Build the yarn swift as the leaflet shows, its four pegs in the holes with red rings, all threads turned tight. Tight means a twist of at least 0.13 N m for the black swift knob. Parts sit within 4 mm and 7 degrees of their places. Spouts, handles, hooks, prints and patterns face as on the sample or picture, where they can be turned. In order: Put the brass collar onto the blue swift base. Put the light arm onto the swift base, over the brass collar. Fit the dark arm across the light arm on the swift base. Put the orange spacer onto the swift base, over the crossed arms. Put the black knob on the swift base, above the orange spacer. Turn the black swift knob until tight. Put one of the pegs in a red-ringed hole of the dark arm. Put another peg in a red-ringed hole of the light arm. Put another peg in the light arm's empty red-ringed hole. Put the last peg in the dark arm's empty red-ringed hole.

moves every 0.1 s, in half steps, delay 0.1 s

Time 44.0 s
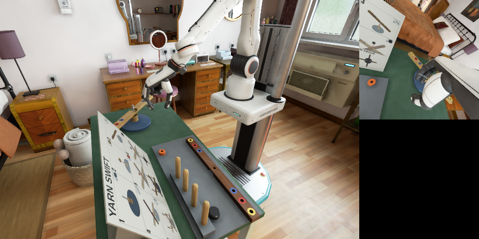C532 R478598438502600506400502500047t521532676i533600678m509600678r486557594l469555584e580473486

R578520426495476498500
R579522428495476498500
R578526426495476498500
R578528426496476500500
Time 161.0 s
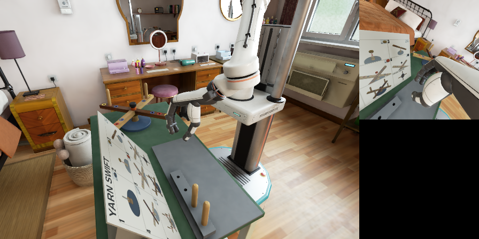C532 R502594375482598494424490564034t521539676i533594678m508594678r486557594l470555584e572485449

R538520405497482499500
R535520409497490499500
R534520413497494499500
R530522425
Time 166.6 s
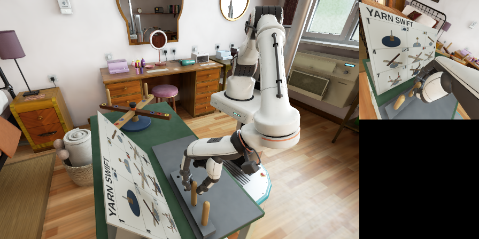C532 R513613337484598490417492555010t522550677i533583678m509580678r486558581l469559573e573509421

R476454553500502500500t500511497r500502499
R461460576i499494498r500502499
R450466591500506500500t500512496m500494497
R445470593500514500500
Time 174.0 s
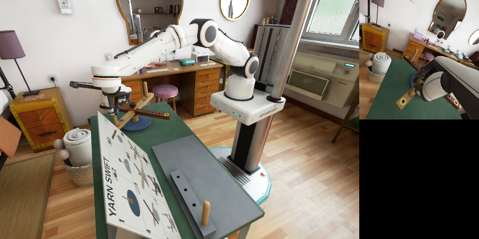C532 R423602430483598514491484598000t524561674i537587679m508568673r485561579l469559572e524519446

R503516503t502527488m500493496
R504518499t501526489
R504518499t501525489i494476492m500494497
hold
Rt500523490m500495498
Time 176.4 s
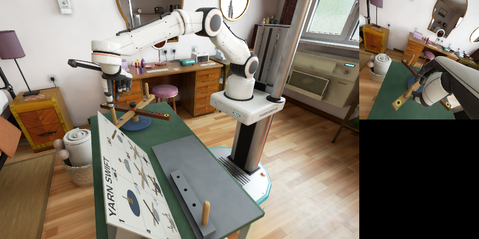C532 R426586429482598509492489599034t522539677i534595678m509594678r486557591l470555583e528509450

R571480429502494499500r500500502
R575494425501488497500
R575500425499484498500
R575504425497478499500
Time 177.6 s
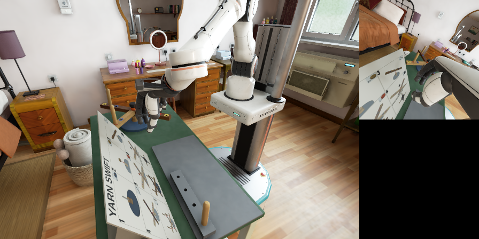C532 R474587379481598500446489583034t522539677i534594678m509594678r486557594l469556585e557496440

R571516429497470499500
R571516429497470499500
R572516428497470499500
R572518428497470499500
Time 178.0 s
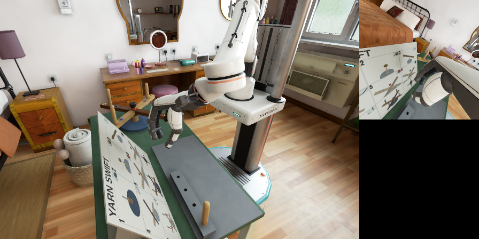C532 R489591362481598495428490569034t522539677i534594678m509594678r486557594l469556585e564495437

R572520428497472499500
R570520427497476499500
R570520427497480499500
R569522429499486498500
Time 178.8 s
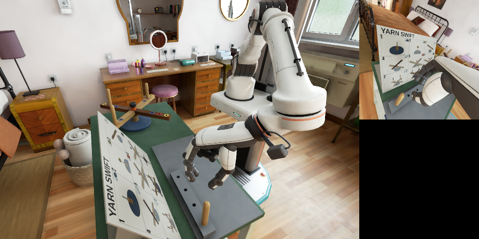C532 R519601331483598491413490549034t522539677i534594678m509594678r486557594l469556585e576505423

R519518482
R508510493
hold
R499498503
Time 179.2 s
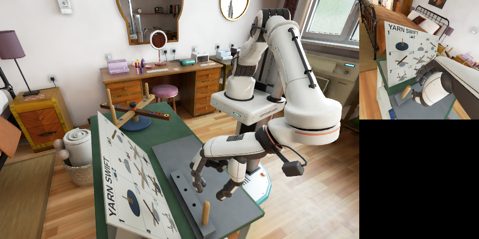C532 R522605327484598490413490549034t522539677i534594678m509594678r486557594l469556585e577511419

hold
hold
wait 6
R497514497
R492532490499500498500
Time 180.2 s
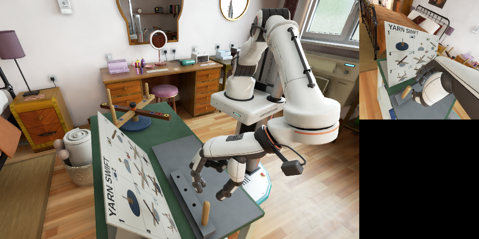C532 R522605327484598490413491549034t522539677i534594678m509594678r486557594l469556585e577510419

R490540487
R492536486
R494530490
R494524491
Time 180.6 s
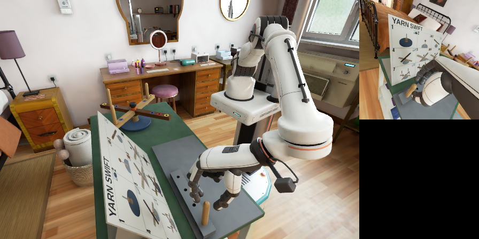C532 R520613324485598490413492549034t522539677i534594678m509594678r486557594l469556585e576517415

R496512495
hold
hold
hold
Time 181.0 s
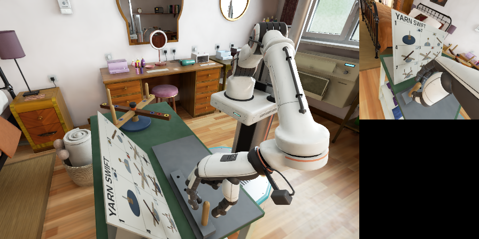C532 R520617322485598490413492549034t522539677i534594678m509594678r486557594l469556585e575520413

hold
Rt500503500i500497500m500497500
Rt500505500i500494500m500495500
Rt500505500i500494500m500495500
Rt500504500i500494500m500495500
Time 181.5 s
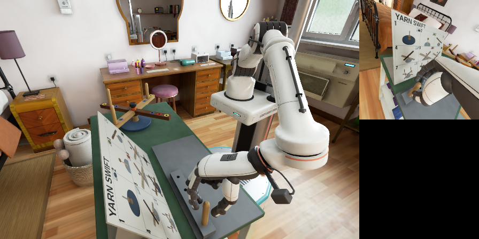C532 R520617322485598490413492549028t522542677i534591678m509591678r486557594l469556585e575520413

Rt500504500i500494500m500495500
Rt499504500i500494500m500495500
Rt499504500i500494500m500495500
Rt500505500i500494500m500495500
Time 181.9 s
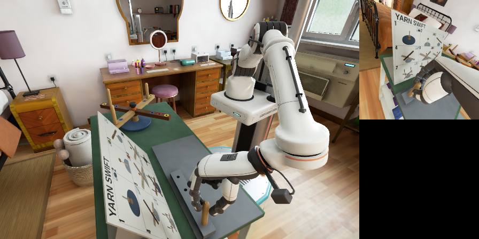C532 R520617322485598490413492549016t522547677i534583678m509585678r486557594l469556585e575520413

Rt501500500i500498500m500495500
Rt500503499i499497499m500499499
Rt501508497i499495498m500498498r500500498l501500498
Rt501513496i499494498m500497498r500500496l501501496
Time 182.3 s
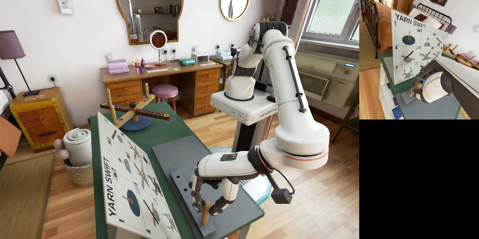C532 R520617322485598490413492549012t521547677i534580679m509581678r486557594l469556585e575520413

Rr500500496
Ri498494498m500496498r500500496l501501496
Rr500500496l501501497
Rt501511497i498493498r500501496l501501497
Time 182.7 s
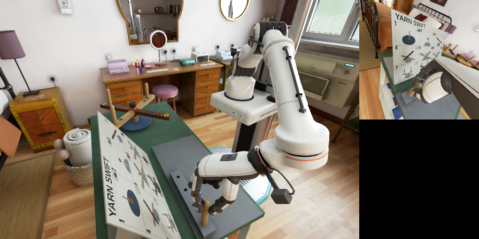C532 R520617322485598490413492549009t521550676i534580679m509581678r486557589l470557581e575520413

Rt501512497m499495498r500501496l500501497
R501496504r500501496l500500497
R501480504i499493497r499501496l500501497
R500462506m500495498r499501497l500501497
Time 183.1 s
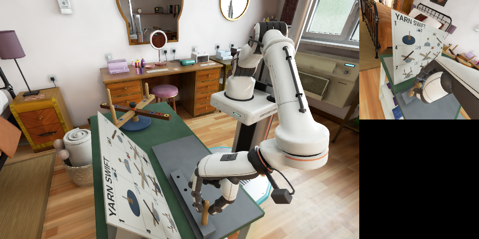C532 R520616322485598490413492549009t521550676i534580679m508581677r486558583l470558576e575519414

R493450520
R486452540500502500500r500502498l500501498
R477458567
R471466589500502500500
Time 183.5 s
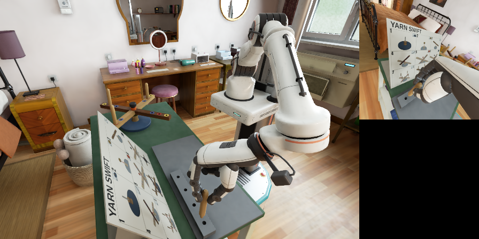C532 R518608326485598489413492549009t521550676i534579678m508581677r486559581l469559573e575512418

R467470601500508500500r499502499
R468474603502516499500
R469478601502522499500
R467478601503528501500
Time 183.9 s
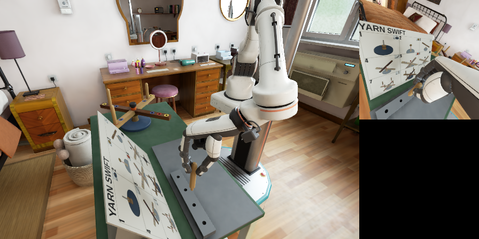C532 R511601346484598489416492554009t521550676i534579678m508581677r485561579l469560572e573497431

R467480600503532501500
R465480602503534501500
R466482604502534499500
R465482602502534499500
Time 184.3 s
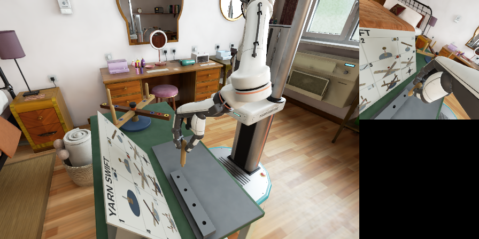C532 R504597368482598493430492571009t521550676i534579678m508581677r485561579l469560572e571490441

R467484600504534499500
R465484602504534500500
R465484602503534501500
R465484602503534501500
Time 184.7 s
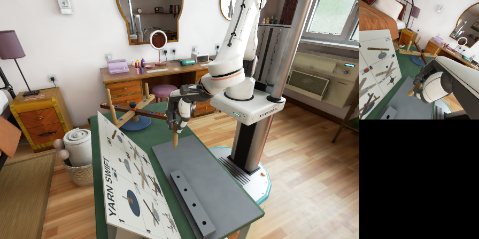C532 R497594390482598498449492586009t521550676i534579678m508581677r485561579l469560572e568486449

R465486602502534499500
R465486602502534499500
R465486602503534501500
R465488602503534501500
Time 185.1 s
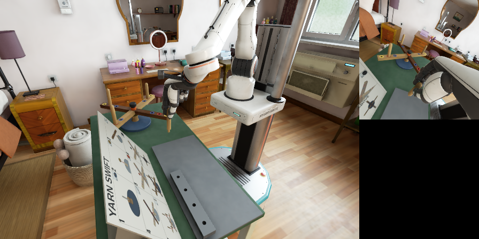C532 R489591412482598502472493596009t521550676i534579678m508581677r485561579l469560572e566482458

R464490603502530499500
R464490603502524499500
R465492602504516500500
R468494597504510500500
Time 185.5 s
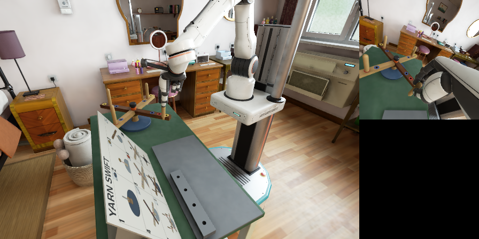C532 R481589435483598506493493599009t521550676i534579678m508581677r485561579l469560572e563480465

R471500585503506501500
R476502570
R483508550
R489510532
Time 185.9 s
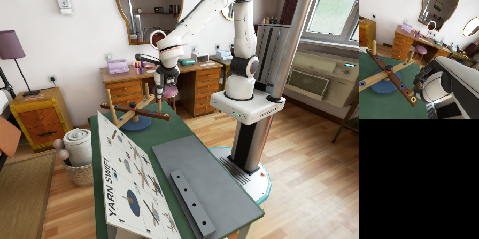C532 R475589453484598507498492600009t521550676i534579678m508581677r485561579l469560572e563479472

R493508516
R498502505
hold
hold
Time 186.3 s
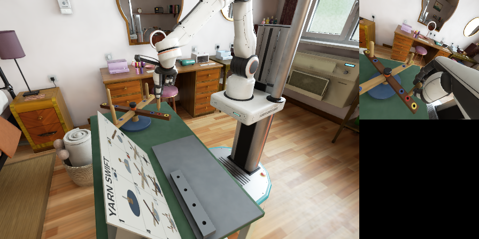C532 R474590458483598508498491600009t521550676i534579678m508581677r485561579l469560572e563479473

hold
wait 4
R502500499
hold
hold
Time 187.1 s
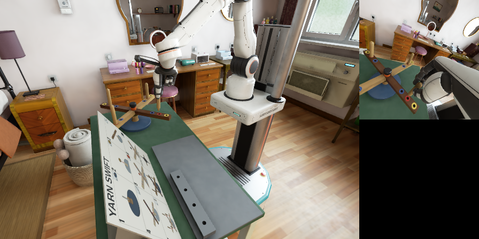C532 R474590457483598508498491600009t521550676i534579678m508581677r485561579l469560572e563479472

hold
R499504498499500498500
R499508496498500494500
R498510494498500494500
R499510496499500496500
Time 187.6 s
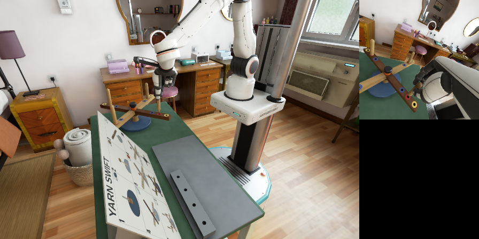C532 R473592456486599508498492600009t521550676i534579678m508581677r485561579l469560572e561479471

R499512498499500496500
R500512500
R501510502
R503508501
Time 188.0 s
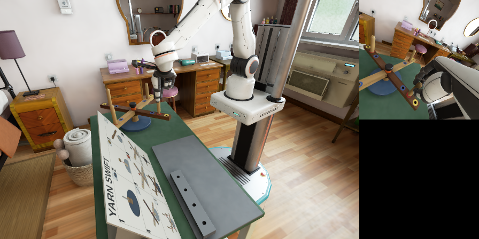C532 R473595456488599507498493600009t521550676i534579678m508581677r485561579l469560572e559480470

R504508500500500504500
R508510499500500506500
R509510501503500507500
R508508499502500506500
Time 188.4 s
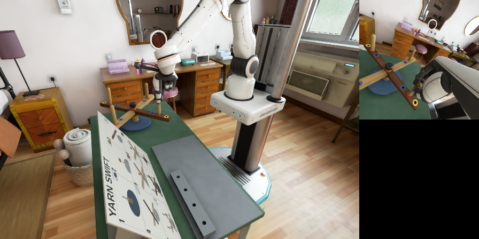C532 R474597455485599508498492600008t521550676i534579678m508581677r485561579l469560572e559480470

R506510500501500504500
R503508501
hold
hold
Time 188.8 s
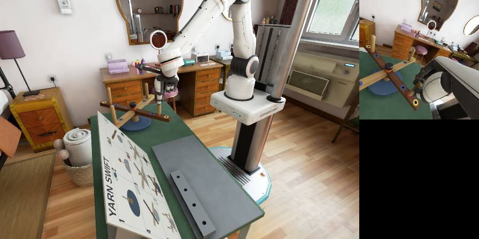C532 R475598455482598509498491600008t521550676i534579678m508581677r485561579l469560572e560480469

R501508502t502515495i497492497m500494497l501499500
R499512503t503524491i497488495m500490495r500500501l501499501
R499514503t503527490i497486495m500488495l501499500
R501514502
R501516502i496485494r500500499
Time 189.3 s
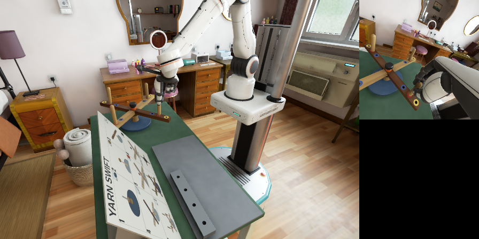C532 R474599455482598509498491600007t521552676i535579678m509581677r485561580l469559573e559481469

R501516502
R501516502
R501516502
R499518503
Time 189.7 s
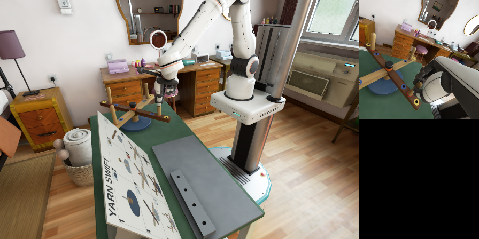C532 R475601455482598509498491600007t521552676i534578678m509581677r486561580l469559572e558481468

R499516503
R501518504i496487495
hold
hold
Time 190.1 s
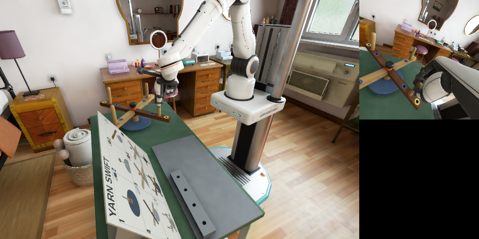C532 R474601455481598509498491600007t521552676i534578678m509581677r486561580l469559572e558481468

R500508504499500496500t502520493i498489496m499490496
R500496504t501507498i499496499m500497499
R498492505498500494500t500499500i500501500m500501500
R495488504497500493500t500499500
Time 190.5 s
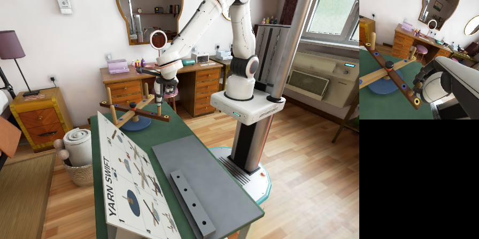C532 R474600455484598508498491600009t521551676i534580678m509582678r486561580l469559572e558481469

R495476504t500498500i499502500m500502500
R499464503t500498500i499502500m500502500
R503456501t500495500i500507500m500506500r500499502l500499502
R507452501t500489500i500514499m500510500r500498506l501496504
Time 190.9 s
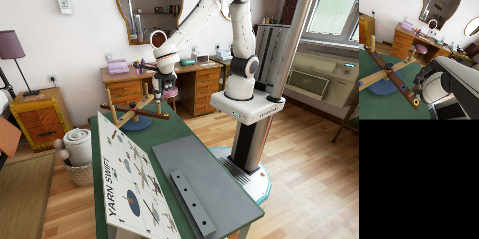C532 R474595456486599507497493600015t521548676i534583678m509585678r486561580l469559572e559480470

R526450500t500492500i500511499m500508500r500498505l501498507
R549450498i500505500r500498509l501499505
R565450496l501500503
R569456494r500499506l501500502
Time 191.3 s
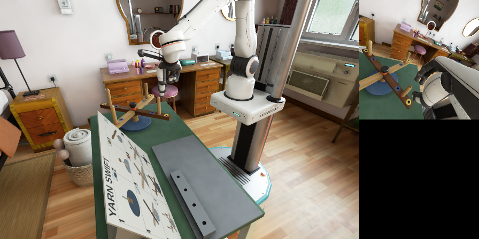C532 R481584455486599507497493600034t521539676i534594678m509594678r486557589l469556579e567477475

R562466494l500500502
R553474498r500500502l500500502
R540486499l500500503
R530496499r500500501
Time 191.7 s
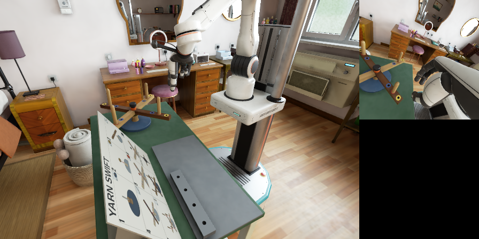C532 R494577454485599507497492600034t521539676i534594678m509594678r486557593l469556582e578474482

R515502500l501500502
hold
hold
hold
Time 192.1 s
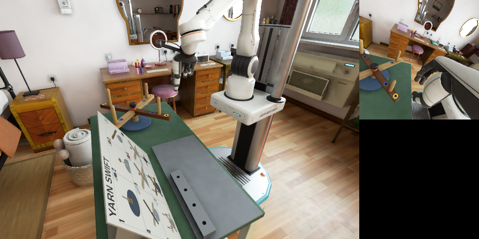C532 R496577454486599507497492600034t521539676i534594678m509594678r486557594l470556584e579474482

hold
hold
hold
hold
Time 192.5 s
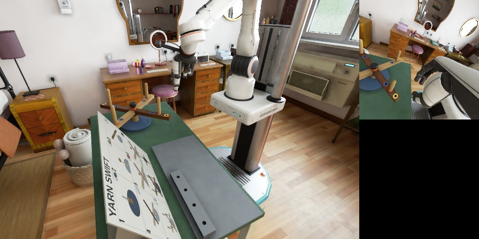C532 R496577454486599507497492600034t521539676i534594678m509594678r486557594l470556584e579474482

hold
hold
hold
hold
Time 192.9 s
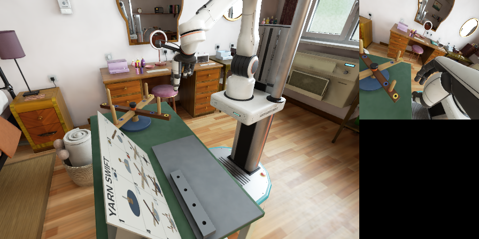C532 R496577454486599507497492600034t521539676i534594678m509594678r486557594l470556584e579474482

done
